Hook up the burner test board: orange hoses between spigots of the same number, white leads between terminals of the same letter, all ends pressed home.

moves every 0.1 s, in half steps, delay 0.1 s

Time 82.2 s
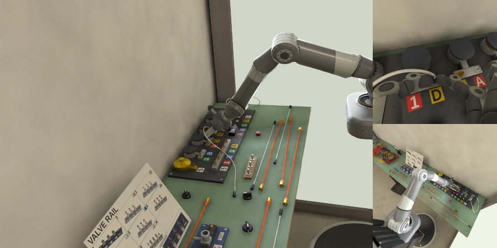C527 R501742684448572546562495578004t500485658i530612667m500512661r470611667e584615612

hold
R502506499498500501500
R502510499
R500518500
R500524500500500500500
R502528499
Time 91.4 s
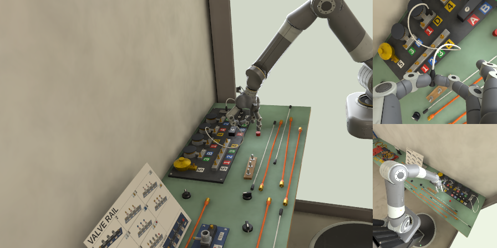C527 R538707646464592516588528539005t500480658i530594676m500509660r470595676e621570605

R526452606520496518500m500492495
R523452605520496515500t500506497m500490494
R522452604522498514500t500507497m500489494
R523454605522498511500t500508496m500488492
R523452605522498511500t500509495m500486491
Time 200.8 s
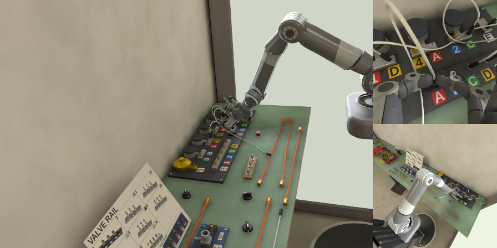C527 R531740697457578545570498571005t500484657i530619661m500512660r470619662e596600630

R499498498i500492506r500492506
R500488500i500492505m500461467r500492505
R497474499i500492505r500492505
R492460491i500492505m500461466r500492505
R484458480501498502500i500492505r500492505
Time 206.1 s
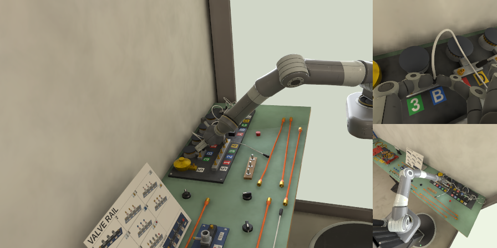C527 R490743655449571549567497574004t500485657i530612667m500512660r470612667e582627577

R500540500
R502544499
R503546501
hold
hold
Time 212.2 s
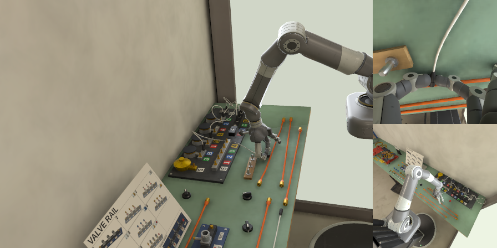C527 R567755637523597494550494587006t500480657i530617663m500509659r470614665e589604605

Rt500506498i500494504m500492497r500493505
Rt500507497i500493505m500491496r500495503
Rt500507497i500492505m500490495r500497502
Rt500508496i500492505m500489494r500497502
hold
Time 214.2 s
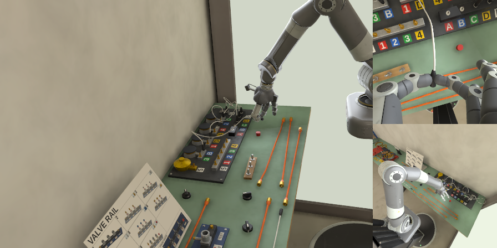C527 R563707661477595520564499577004t500482658i530595676m500509661r470595677e629566603

R484442586520508530500t500508495m500486491
R482462580519506524500t500509495m500485490
R482476570518506519500
R482482563516506516500
R480480574518508516500
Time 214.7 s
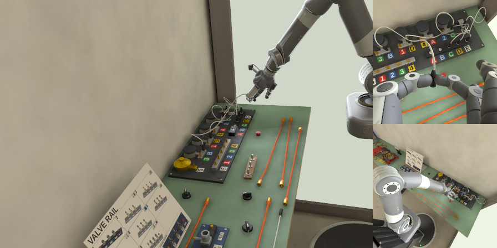C527 R558695683458582538569502572004t500482658i530595676m500509661r470595677e636563614

R474474593525512519500
R467474605530516519500e466522528
R467476607531520517500
R470506576530522516500
R479552529532526515500e394562497
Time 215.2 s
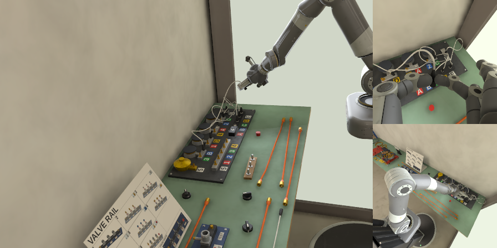C527 R551688710454562563579497561004t500482658i530595676m500509661r470595677e626570623

R487582487532526515500e377580480
R492590457530524516500
R502590446529524514500
R500590447526522514500e399612479
R495592450525520515500e415618502
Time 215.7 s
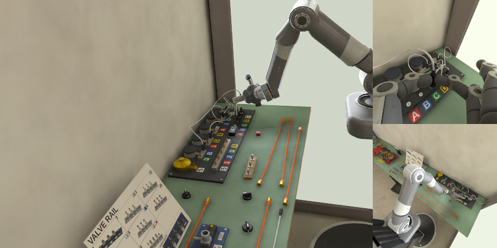C527 R549709704464537586591494541004t500482658i530595676m500509661r470595677e596595617

R485590474522520514500e422626500
R465584505521518513500e431632491
R457568522514512510500
R463552530
R478538527501500502500
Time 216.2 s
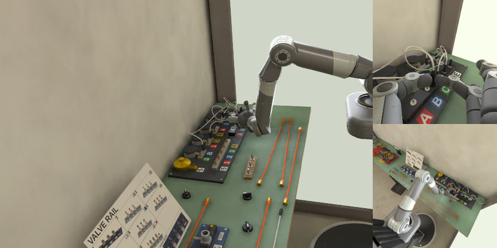C527 R541730703475518595597499526004t500482658i530595676m500509661r470595677e581625618

R490532517
R496522505
Rt500506497i500499500m500489493r500499500
R500500500t500504498m500492495
R500500500
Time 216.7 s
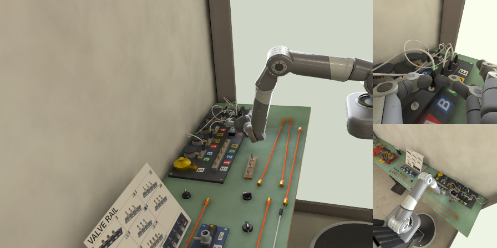C527 R539736706475518595597499526004t500482658i530594676m500509661r470594677e580630619

hold
R500502500506500501500i500501500
R497504499512498504500
R497508499516496506500
R496506501518496505500
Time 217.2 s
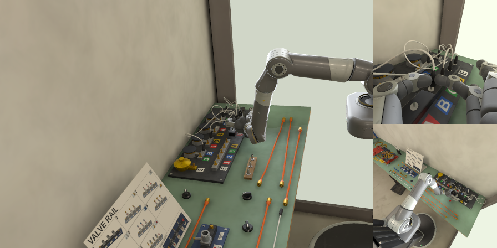C527 R538736706473512596596500527004t500482658i530595676m500509661r470594677e578636617

R498508504513496505500m500491495r500501500
R497508507m500492495
R498508508
R498506508
R499508506
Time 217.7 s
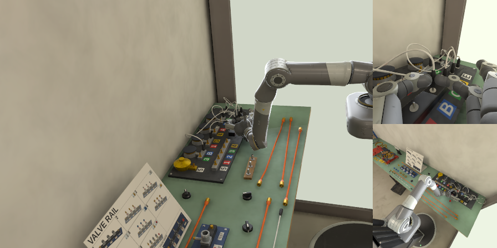C527 R538738708471503596596500529004t500482658i530595676m500509661r470595677e577643616

R499506503
R500504500
R500504500
R501504497
hold
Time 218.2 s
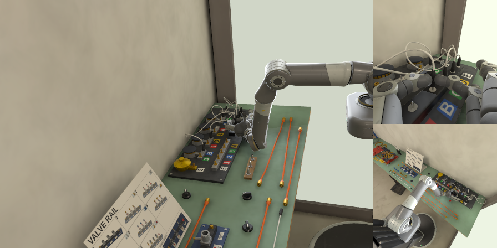C527 R538739708471503596596500529004t500482658i530595676m500509661r470595677e577644616

R501504497m500491494
R501506497t500506497m500489493
R501508497m500488492
R501508497t500507496m500486491
R501508497t500508496m500485490
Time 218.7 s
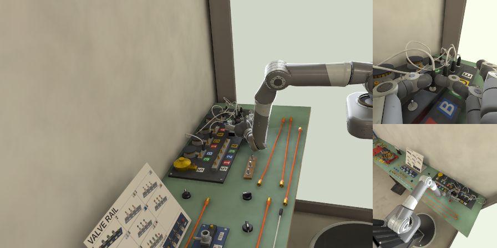C527 R538740708471503596596500529004t500482658i530595676m500509661r470595677e577645616

hold
hold
hold
hold
hold
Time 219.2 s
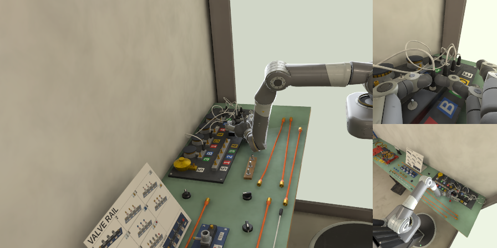C527 R538740708471503596596500529004t500482658i530595676m500509661r470595677e577645616

R499502498t500504498m500493496
Rt500499500m500500501
R500500500t500498500m500502500
R500500500499500498500t500497500m500503500
R498498501490494492500t500496500m500504499
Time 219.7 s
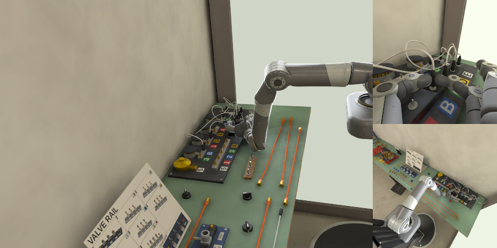C527 R538740708471504596596500529006t500481658i530595676m500510661r470595677e577644616

R499496503481486486500t500492500i500510495m500511500r500510495e513440530
R501494504475482485500t500495500i500519490m500510499r500517491
R501496504475482485500t500498500i500523486r500518489
R498496501475482485500r500515490
R500498500474482484500m500501500r500512491
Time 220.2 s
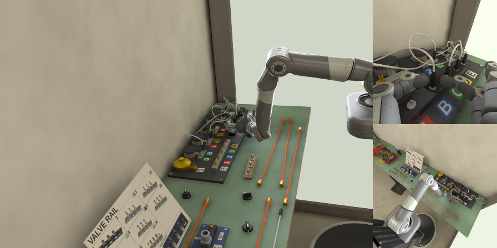C527 R537740709460525588591495542023t500475658i530615665m500521660r470611668e582627624

R501496502474482484500i500505496r500511491
R501496504475482485500
R499496503475482485500i500505496
R499496503474482484500i500505496r500502498
R499496503474482484500i500505496
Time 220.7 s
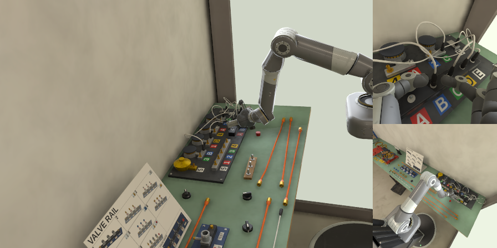C527 R537740709452550572581494558023t500476658i530621661m500522660r470624658e592611634

R498496504475482485500
R498494504475482485500
R499494503475484485500
R501496502484490491500
R498498501493496497500
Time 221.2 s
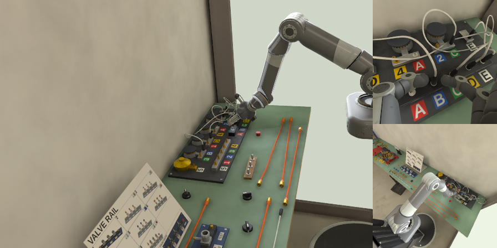C527 R537739709451570552571497571023t500476658i530625657m500522660r470624657e602602644

R497500499
hold
R501500502499500498500t500504500m500496500
R498500504492500491500t500505500m500495500
R493500505484500484500t500505500m500495500
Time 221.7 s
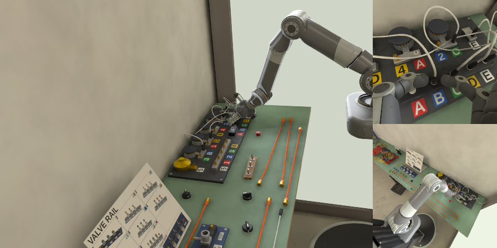C527 R536739709452573549570498572020t500477658i530625657m500520660r470624657e603601644

R498498504488500489500t500504500m500495500
R500498500495500496500t500503500m500495500
R502500499499500498500t500503500m500495500
R500500500t500504500m500495500
Rt500503497i500499501m500493496r500499501
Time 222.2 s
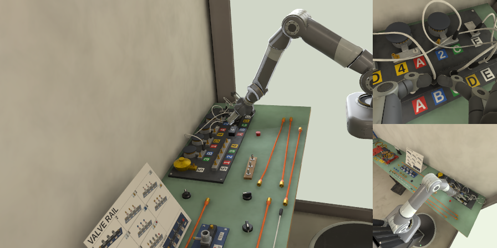C527 R536739710457579544570498572008t500482658i530625657m500514660r470624657e603600644

Rt500512492i500495504m500480487r500495505
Rt500519486i500493506m500469476r500493506
Rt500522484i500493506m500467473r500493506
Rt500523484i500492506m500465472r500492506
Rt500524484i500492506r500492506
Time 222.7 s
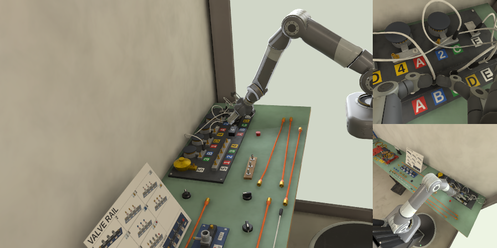C527 R536739710457579544570498572005t500484657i530618663m500512659r470618663e603600644

R500500500501502502500i500492506m500464471r500492506
R502502499506508505500i500492505r500492505
R502504496510514508500t500523483i500492505r500492505
R502504496514518510500t500525481m500462467
R503506498514516510500i500494503r500494503
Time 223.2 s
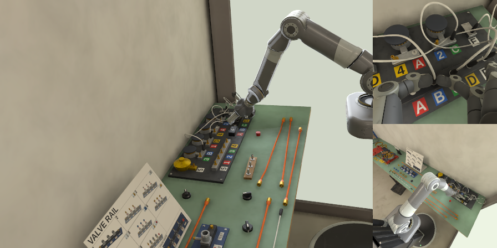C527 R536739709457575551575498566004t500484658i530606671m500512660r470606671e598602637

R502512499509510506500i500495503
R502518499i500495502r500495502
R501522502t500525482i500496502r500495502
R501528502r500495502
R503532501i500496502r500496502
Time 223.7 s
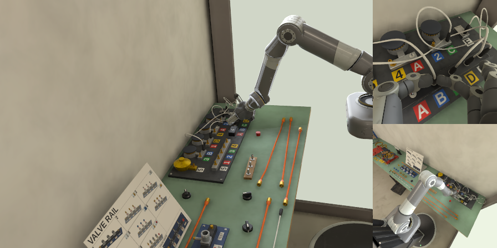C527 R536740709457570558579498561004t500484657i530598675m500512660r470598675e595605635

R501532502
R501538502
R503544501
hold
R503544501
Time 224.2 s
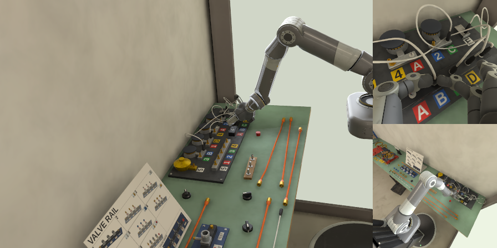C527 R536741709456569558579498562005t500485657i530595676m500513659r470595676e595606635

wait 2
R503530501
R503518501
R500506500
R500498500
R500498500
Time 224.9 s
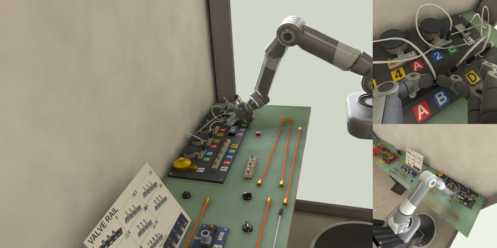C527 R536741709458570557579498561004t500485657i530595676m500512660r470595676e595605635

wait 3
R498498501
R499496503
hold
hold
R499498503t500513492m500477486
R498500501t500500499m500499500
R498502501t500498500m500501500
R500500500t500497500m500503500
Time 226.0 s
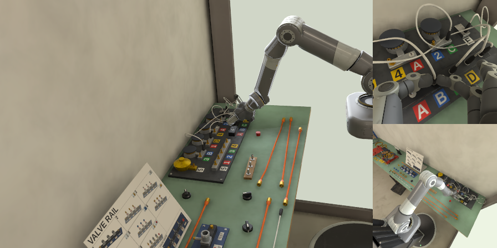C527 R536741709458570557579498561006t500483658i530595676m500513660r470595676e595605635

R506492491t500496500m500503500e500490486
R514480481t500493500i500508496m500508500r500509496
R525466466t500486500i500517491m500515500r500517491
R534456450499500498500t500485501i500517490m500516499r500519489
R538452428499494496500i500515490r500515490
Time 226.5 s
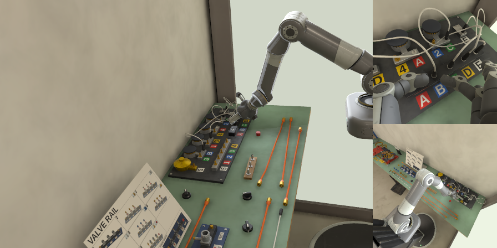C527 R542734702458570557579497562032t500471658i530609669m500527660r470609669e598596629

R537454409499484491500i500510493m500506500r500512491
R529468393497474485500t500497500i500511491r500510492
R521482384498468482500i500508493r500508494
R513490380496462481500i500505496
R510492380496460481500i500505496r500502498
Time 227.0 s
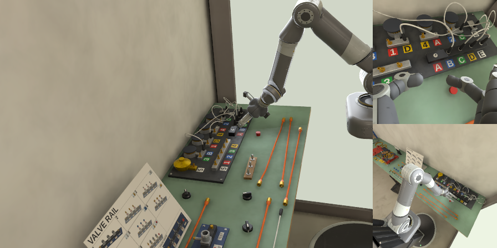C527 R549726672454577545560489579044t500465658i530621660m500532660r470624658e609581616

R511492381498458482500i500504496
R510494380499454481500i500502498r500502498
R509496378499452481500i500502498
R507496379502454482500i500504497
R508498381503454483500
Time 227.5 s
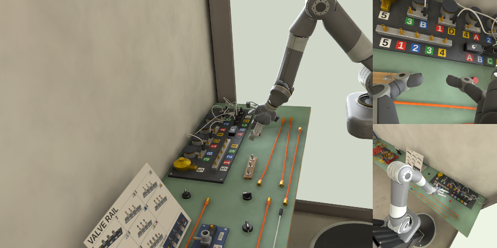C527 R552724638453585526519481596044t500465658i530623659m500532660r470623659e616574605

R508498381506454484500i500502498
R508500388508458483500
R507500393508462483500
R507500403509466484500
R506500413510470486500
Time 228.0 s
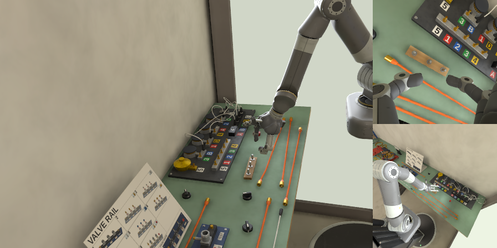C527 R554724607459590515478474594044t500465658i530625656m500532660r470623659e621572586

R505500419510472486500
R504498420510472486500
R505498419511474485500
R505500419512476482500e524516428
R505500407514472481500
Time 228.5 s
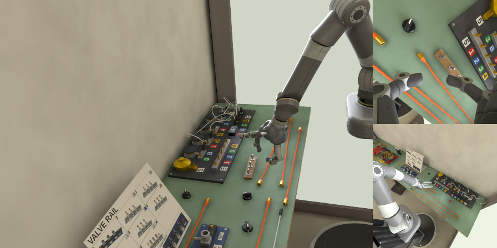C527 R556724584469594515450470581044t500465658i530625656m500532660r470623659e628574564

R504500393516466477500
R507504379517464472500
R508510376517466472500
R507516379514468471500
R508522381512470472500
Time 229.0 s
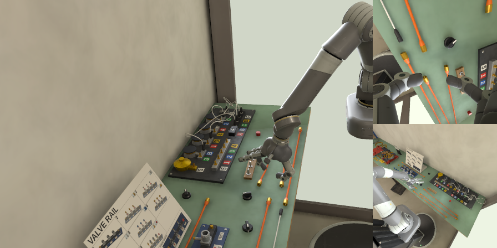C527 R558726552487596523420476556044t500465658i530625656m500532660r470623659e630584547

R508524388511474473500
R507524401509478477500
R505520422505482482500
R504514442501488487500
R502508464500494493500
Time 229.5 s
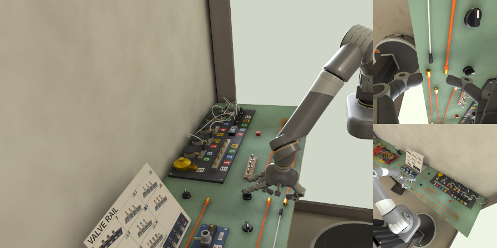C527 R560731527501596529408489537044t500465658i530625656m500532660r470623659e625597537

hold
hold
hold
R501504502t500499500m500499500r500502498
R501530509t500503500m500495500
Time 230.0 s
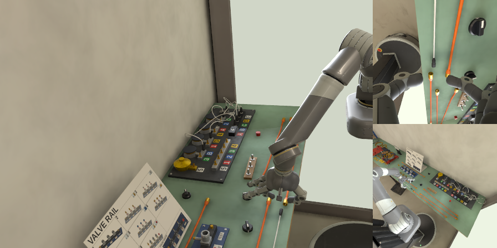C527 R560732525501596529407490536044t500465658i530625656m500532660r470623659e624598536

R504558519500498500500
R502572525500496500500m500495500
R504570524t500506500m500495500
R505560521m500495500
R501550516m500495500
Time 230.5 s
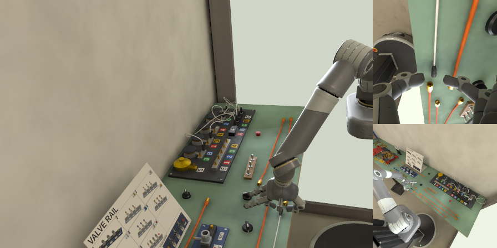C527 R561750531501596530407491534031t500470658i530625656m500525660r470622660e619607533

R500532510t500504499m500495500
R501518504m500495500
R502508503t500504500m500495500
Rm500495500
Rt500503501m500495500
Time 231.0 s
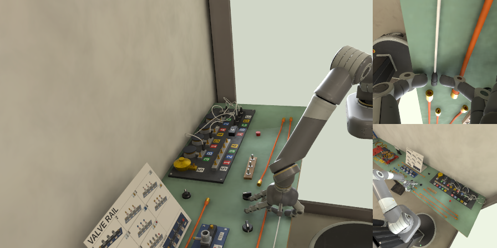C527 R561754532501596529407491534019t500475657i530625656m500518660r470622660e617610533

Rt500503501m500495500
Rt500504501m500495500
Rt500504501m500495500
Rt500504501m500495500
Rt500504500m500495500
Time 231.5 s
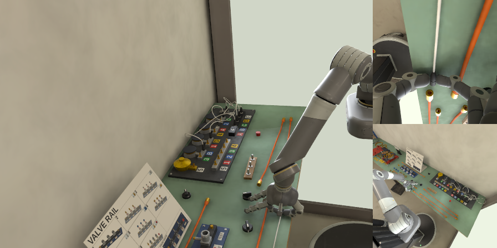C527 R561754532501596529407491534008t500480658i530625656m500511660r470622660e617610533

Rt500504500
Rt500501499i500499501m500498498
R498502501t500503499i500495505m500494496r500499500
R498492501t500506497i500493506m500489493r500496503
R499478503t500508496i500493506m500487492r500493505
